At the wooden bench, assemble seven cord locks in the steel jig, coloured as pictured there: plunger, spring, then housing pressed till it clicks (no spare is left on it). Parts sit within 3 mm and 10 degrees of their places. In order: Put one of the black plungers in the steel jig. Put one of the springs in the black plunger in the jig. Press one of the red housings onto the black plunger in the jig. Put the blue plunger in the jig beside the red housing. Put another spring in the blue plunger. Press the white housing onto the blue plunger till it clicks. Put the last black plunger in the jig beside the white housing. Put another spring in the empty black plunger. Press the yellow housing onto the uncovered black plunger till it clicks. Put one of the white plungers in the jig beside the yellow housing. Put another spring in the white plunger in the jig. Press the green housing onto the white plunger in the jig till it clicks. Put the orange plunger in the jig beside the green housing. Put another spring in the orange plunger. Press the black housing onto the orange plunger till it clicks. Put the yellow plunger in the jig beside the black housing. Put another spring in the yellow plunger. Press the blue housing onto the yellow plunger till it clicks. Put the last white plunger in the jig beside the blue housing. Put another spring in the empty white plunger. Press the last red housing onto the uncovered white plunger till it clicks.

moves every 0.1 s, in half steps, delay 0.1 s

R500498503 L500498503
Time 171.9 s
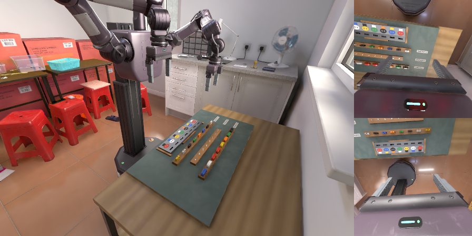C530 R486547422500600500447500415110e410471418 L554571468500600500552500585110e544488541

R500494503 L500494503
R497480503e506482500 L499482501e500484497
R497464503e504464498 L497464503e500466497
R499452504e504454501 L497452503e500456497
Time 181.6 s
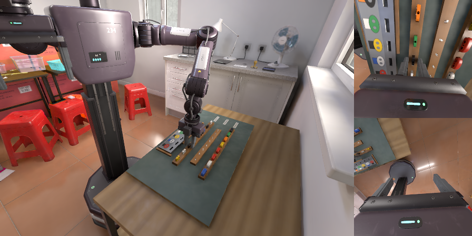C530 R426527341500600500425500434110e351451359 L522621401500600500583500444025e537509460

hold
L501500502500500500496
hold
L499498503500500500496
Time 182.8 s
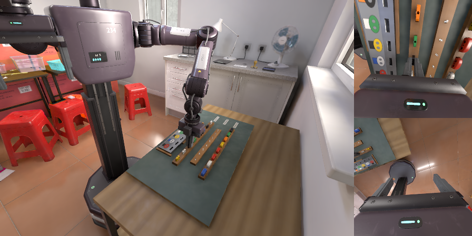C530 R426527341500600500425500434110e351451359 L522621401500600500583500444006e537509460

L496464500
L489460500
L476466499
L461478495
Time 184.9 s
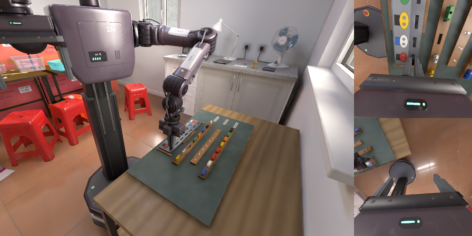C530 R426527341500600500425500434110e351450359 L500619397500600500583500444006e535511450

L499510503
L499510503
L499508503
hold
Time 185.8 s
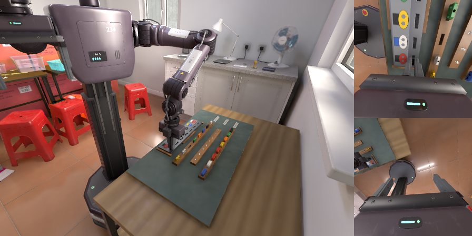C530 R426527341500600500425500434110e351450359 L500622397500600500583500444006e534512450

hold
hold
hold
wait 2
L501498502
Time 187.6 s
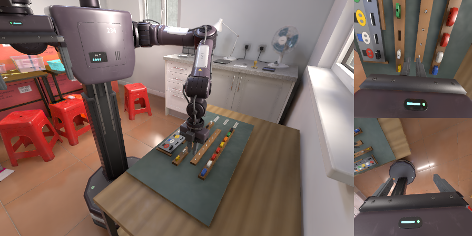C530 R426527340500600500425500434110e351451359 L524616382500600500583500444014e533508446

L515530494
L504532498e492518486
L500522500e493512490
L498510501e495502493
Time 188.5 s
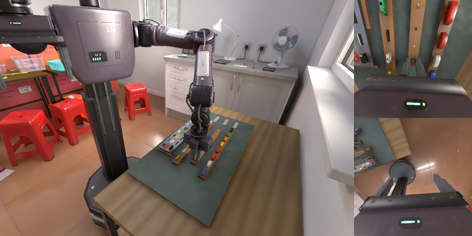C530 R426527341500600500425500434110e351451359 L527623380500600500583500444014e532512442

hold
L499498503500500500497
hold
L501498502500500500497
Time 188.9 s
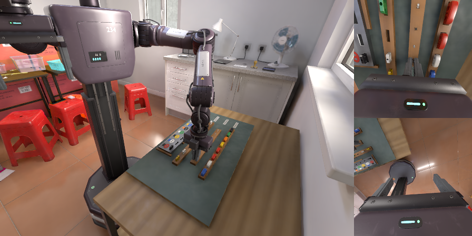C530 R426527340500600500425500434110e351451359 L527623380500600500583500444004e532512442

hold
hold
L501490502
L501476502
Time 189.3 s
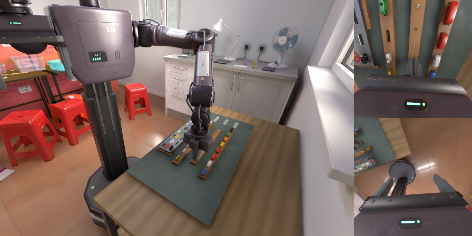C530 R426527341500600500425500434110e351451359 L527622380500600500583500444002e531512442

L493464505499500498506
L483460512
L468466522
L451480532
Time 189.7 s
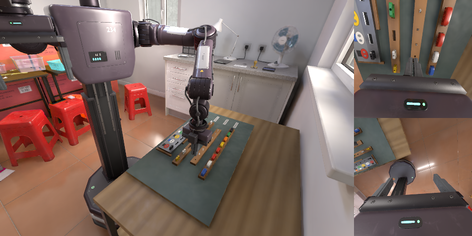C530 R426527340500600500425500434110e351451359 L525615382501600500583499444002e533508445

L436492543
L420498552e507498517
L419498550
L431498543
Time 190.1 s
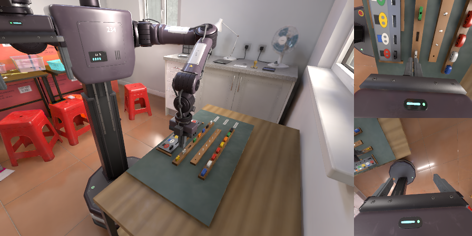C530 R426527341500600500425500434110e351451359 L510613391501600500583499444003e535507449

L449504533
L468508522
L485510511
L493512505
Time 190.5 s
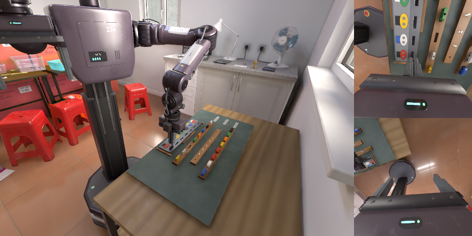C530 R426527341500600500425500434110e351450359 L500615397501600500583499444003e535508451

L499510503
hold
hold
hold
L498500501
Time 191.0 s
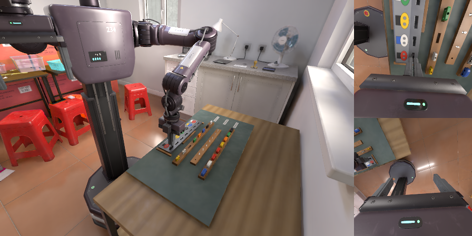C530 R426527341500600500425500434110e351450359 L500616397501600500583500444003e535509450

L498502501
L499504503
L501508502
L501510502
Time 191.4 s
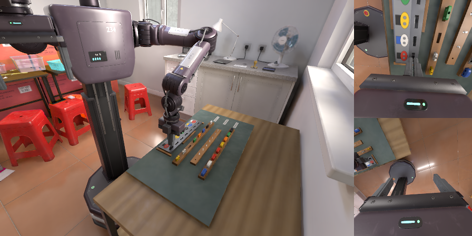C530 R426527340500600500425500434110e351450359 L500617397500600500583500444003e535510450

L499510503
hold
hold
hold
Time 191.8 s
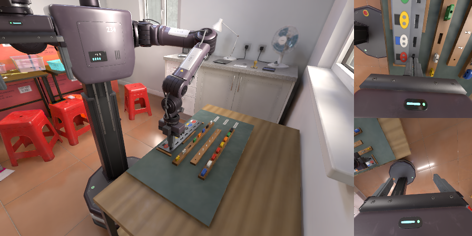C530 R426527341500600500425500434110e351450359 L500619397500600500583500444003e535511450

L501500502498500501510
hold
hold
hold
L498498501
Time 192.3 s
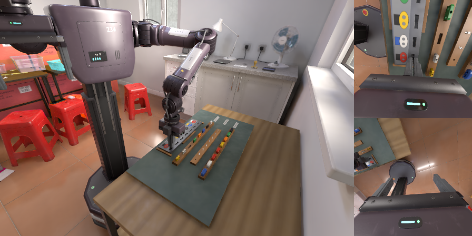C530 R426527341500600500425500434110e351450359 L500619397500600499583500444003e535511450

hold
L498490501
L499478503
L504476500500500500508
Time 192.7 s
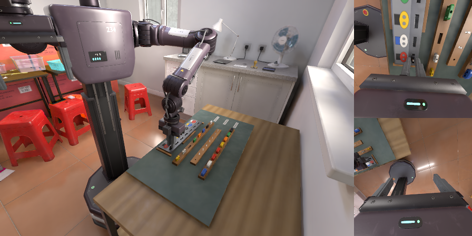C530 R426527340500600500425500434110e351450359 L500618397500600499583500444013e535511450

L514486498
L529496492e500490500
L547498488
L565498483
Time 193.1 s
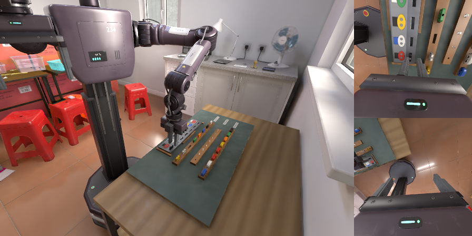C530 R426527341500600500425500434110e351450359 L503615396500600500583500444021e535508452

L580500479
L588500477
L592498476
L589498475e495492483
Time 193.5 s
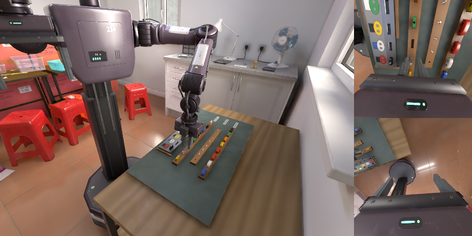C530 R426527341500600500425500434110e351450359 L520615392500600500583500444021e536507453

L589498475
L582498478
L570498481
L551506487
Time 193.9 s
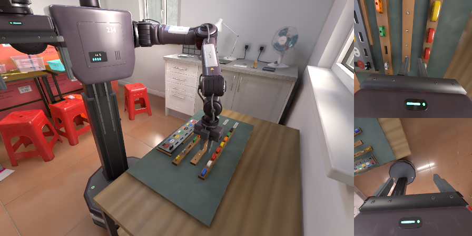C530 R426527340500600500425500434110e351451359 L540615386500600500583500444021e535507450

L532518493
L516526497
L506528499
L499522503
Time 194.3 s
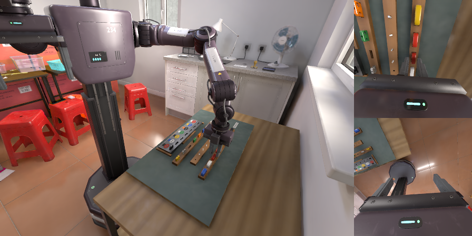C530 R426527341500600500425500434110e351451359 L548619383500600500583500444021e533510446

hold
hold
hold
L500498500500500500479
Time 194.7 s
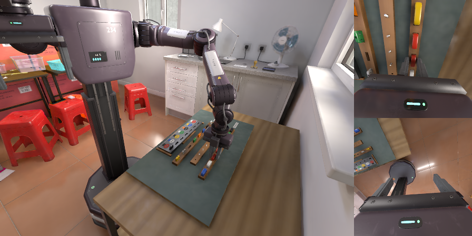C530 R426527341500600500425500434110e351451359 L548622384500600500583500444021e533512445

hold
hold
hold
L497498503
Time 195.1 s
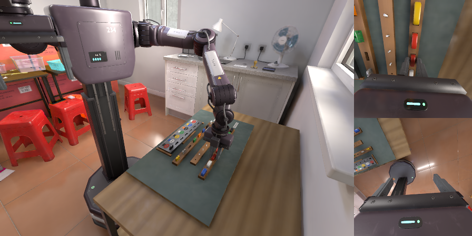C530 R426527341500600500425500434110e351451359 L548622383500600500583500444013e533512445

hold
L498492501
L498478501
L495464504
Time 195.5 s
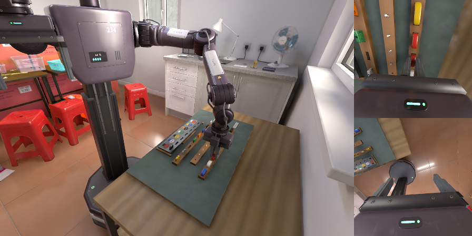C530 R426527341500600500425500434110e351451359 L548621383500600500583500444011e533511445

L486458508
L470464511
L452478514
Re505498496 L433490520e504490514
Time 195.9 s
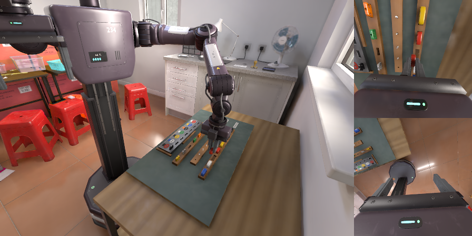C530 R426527341500600500425500434110e351451359 L544613385500600499583500444011e535507449

L418496526e504492515
L410498528e503498512
L408500529e501504508
L408500529e501504502
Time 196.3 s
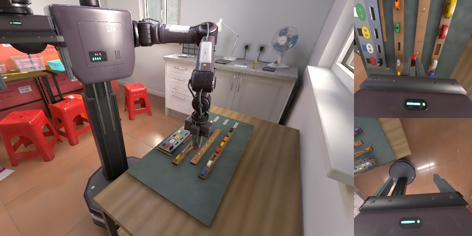C530 R426527341500600500425500434110e351450359 L526612390500600499583499444011e536505453

L408500529
L415498525
L430500524
L446502517
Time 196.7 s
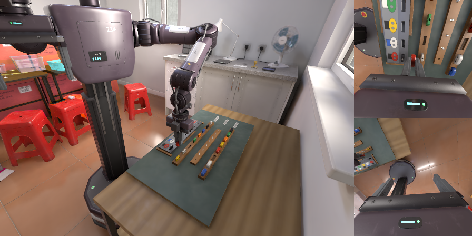C530 R426527341500600500425500434110e351450359 L507613396500600500583499444011e536506453

L465508510
L482510508
hold
hold
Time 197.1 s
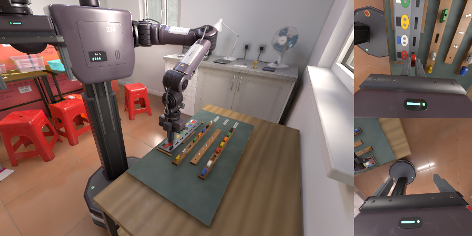C530 R426527340500600500425500434110e351450359 L500614398500600500583500444011e535508452

L498498501
hold
L498500501
L499502503
L501506502
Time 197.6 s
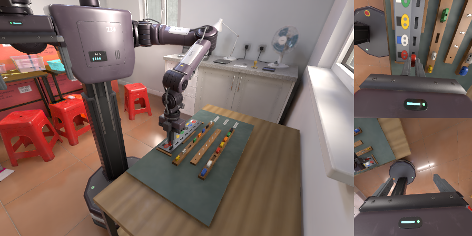C530 R426527341500600500425500434110e351450359 L500614398500600500583500444011e535508452

L501508502
L498510501
L498510501
L499510503
